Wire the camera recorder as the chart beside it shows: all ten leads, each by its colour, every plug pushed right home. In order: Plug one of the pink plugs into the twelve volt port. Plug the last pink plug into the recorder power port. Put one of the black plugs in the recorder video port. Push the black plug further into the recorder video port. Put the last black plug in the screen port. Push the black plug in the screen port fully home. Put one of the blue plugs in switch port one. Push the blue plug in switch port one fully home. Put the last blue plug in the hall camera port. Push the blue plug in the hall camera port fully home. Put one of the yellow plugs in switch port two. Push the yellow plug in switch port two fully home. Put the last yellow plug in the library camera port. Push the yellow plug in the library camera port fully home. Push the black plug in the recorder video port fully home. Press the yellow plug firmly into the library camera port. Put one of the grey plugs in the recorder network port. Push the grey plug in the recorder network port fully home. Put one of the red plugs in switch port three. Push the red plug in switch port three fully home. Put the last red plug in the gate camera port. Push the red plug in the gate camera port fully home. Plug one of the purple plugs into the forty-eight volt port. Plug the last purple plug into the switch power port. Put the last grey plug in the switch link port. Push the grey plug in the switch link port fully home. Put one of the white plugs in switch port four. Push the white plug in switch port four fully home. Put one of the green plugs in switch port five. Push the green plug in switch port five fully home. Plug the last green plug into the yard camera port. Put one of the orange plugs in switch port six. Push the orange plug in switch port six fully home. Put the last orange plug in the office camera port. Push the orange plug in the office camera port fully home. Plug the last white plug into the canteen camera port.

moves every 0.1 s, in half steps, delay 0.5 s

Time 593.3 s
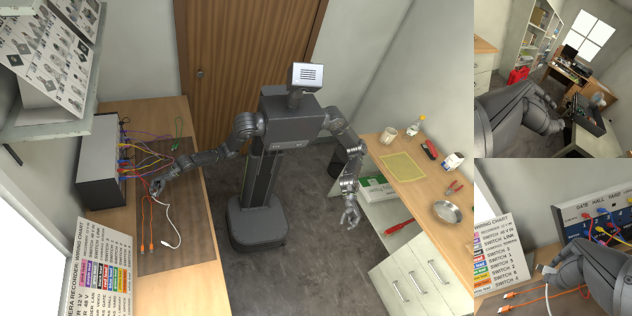C550 R424780426479555419403500525003t512528604i513551606m506538553r491536547l482535543e511780502 L643771390438537431423489563013t513479604i513443605m505464563r492466555l482467550e684763502

R498482565515528495500
R496480582519534493500e513502504
R495476592521538492500t502511497i502489496e506500505
R495474598522542490500t502512496i502488495r500500499e499498504
R494474597522542488500t502514496i502486495
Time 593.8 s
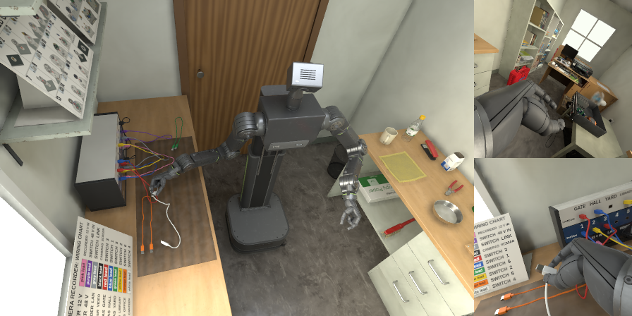C550 R424779429476557421404499529003t512528605i513550606m506538553r492536548l482535543e512781502 L643771390438537431423489563013t513479604i513443605m505464563r492466555l482467550e684763502

R496478580518536489500t502516495i502485495
R495484560514528491500t502517494i503484494
R495486544511520494500t502518493i503482493e502514459
R493486534507516495500e516528407
R489478530506514500500t503516495i503484494m500500499e535538306
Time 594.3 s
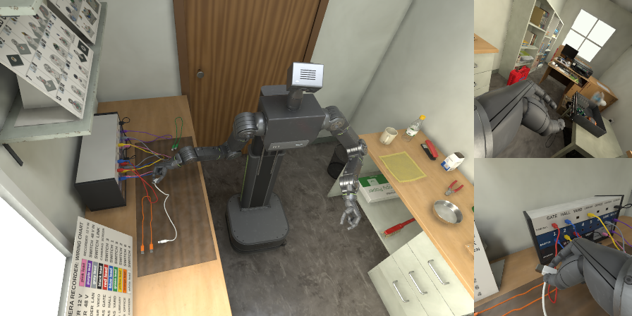C550 R423776445463567436413499549003t512528605i513550605m506538553r492536548l482535543e513781503 L643771390438537431423489563013t513479604i513443605m505464563r492466555l482467550e684763502

R495488536507516495500t503517494i503482493e542520226
R499494552511524488500e519486210
R500500575513534482500e487450246
R492502587513542482500e459436310
R479508592508544485500e446434363
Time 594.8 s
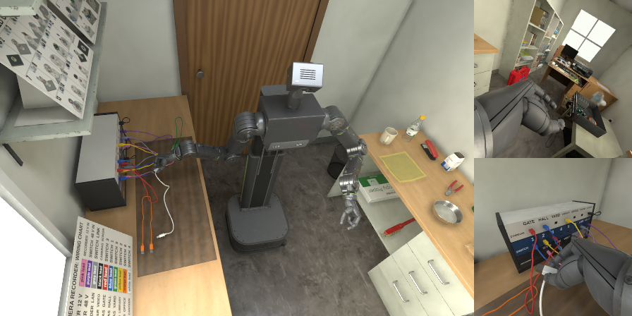C550 R421772457456574449423499564002t512529604i513550606m506538553r492536547l482535543e514784491 L643771390438537431423489563013t513479604i513443605m505464563r492466555l482467550e684763502

R464518588504546493500e442438400
R452528580501546499500e445448432
R447532574499544504500
R448534566499542507500
R457526553499534507500
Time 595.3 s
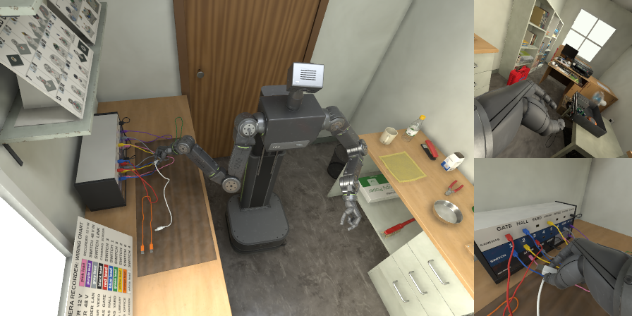C550 R420771469454580462436500577002t512529605i513550606m506538552r492536547l482535543e514780450 L643771390438537431423489563013t513479604i513443605m505464563r492466555l482467550e684763502

R467520540500526506500
hold
R491504513
Rt502513496i502487496
Rt501509497i501491497
